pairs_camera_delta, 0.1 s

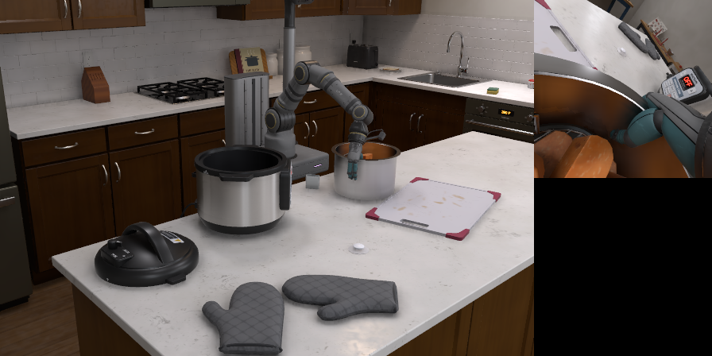R 308 -7 2050, 4 91 41, -45 39 -80, 6, tips 13 29 105, 18 49 105, 4 46 106. Base. Camera 753, 0 -95 -33

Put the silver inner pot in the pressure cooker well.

position x=+0 y=+0 z=+0 grip=-2 thumb thumb_x=+0 thumb_y=-2 thumb_z=+0 index index_x=+0 index_y=-5 index_z=+0 middle middle_x=+0 middle_y=-4 middle_z=+0 | base forward=+0 left=+0 turn_left=+0.0
